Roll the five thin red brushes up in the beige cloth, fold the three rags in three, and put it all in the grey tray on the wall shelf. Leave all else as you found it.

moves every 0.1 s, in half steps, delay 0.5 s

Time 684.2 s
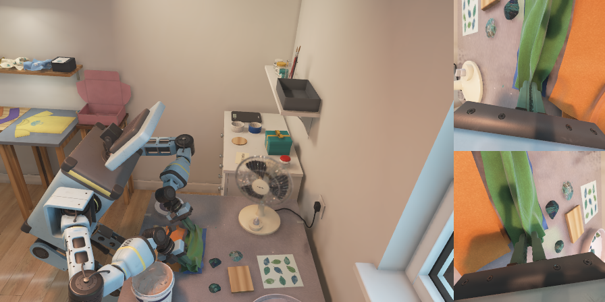C530 R476770479558580512581441497011e407717405 L476771529558580484419559503003e458707610

R485482501501500504500 L485484501501500504500
R484478500501500506500 L481480502500500508500
R484480500500500510500 L482480500500500510500
R485480501501500513500e503480503 L485480501501500513500
R487478501501500513500 L487478501501500513500
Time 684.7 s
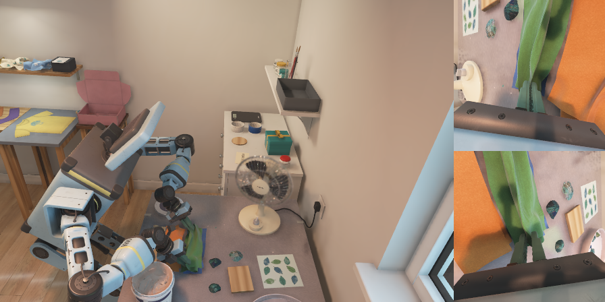C530 R476770479558580512581442497012e406716405 L476770528558580484419559503004e458706610

R487474501500500516500 L489474501500500516500e497480512
R489470501501500521500 L492470500501500521500
R492468500501500523500 L496468501501500523500
R494468499500500525500 L497466503500500525500
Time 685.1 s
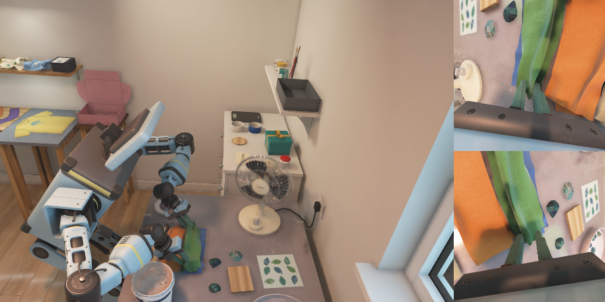C530 R472765479553584512584447497024e406713405 L472766529553584484416554503015e458704611

R494464499500500525500 L499462506502500525500
R495462497502500527500 L498462508502500527500
R495460495502500527500 L498462508502500527500
R495462497502500527500 L500464510502500527500
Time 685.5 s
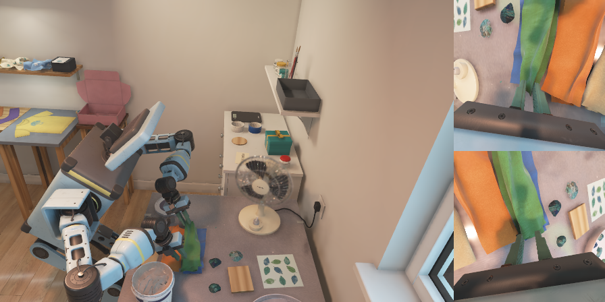C530 R469759479542590512591458497024e408709406 L470760529541590485409542503015e457700613

R496476499500500516500 L499476506500500516500
hold
hold
R500500498
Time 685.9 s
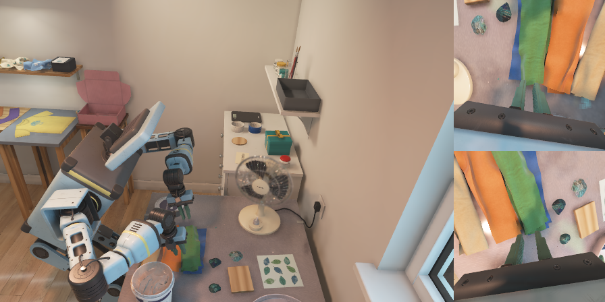C530 R468751478524596513597476497024e412705408 L469752530523596485403523503015e457698615

L502504499500500500525
L511526499501500504500
L518552500501500511500
L521562499501500513500
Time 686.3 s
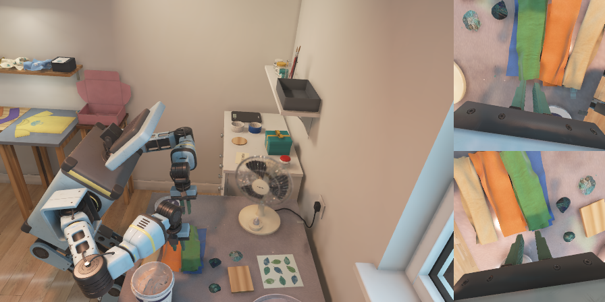C530 R467747478514598513599486497024e414704410 L469748531513598485401514503015e457698615

L519556498500500510500
L515548499500500508500
L512542501500500508500
L508536500500500508500
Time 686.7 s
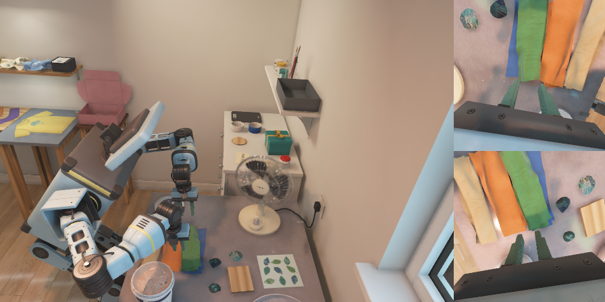C530 R467747478514598513599486497024e414704409 L471754531510599486401510503040e457702615

L506532499501500506500
L502528500
L500526500
L500524500
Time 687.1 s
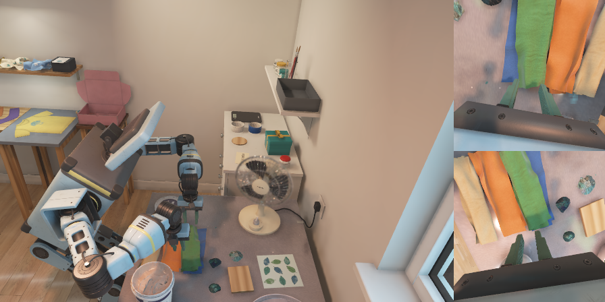C530 R467747478514598513599486497024e414704409 L474764531502599486400503503040e458709613

L502520500
L500512500
L500504500
hold
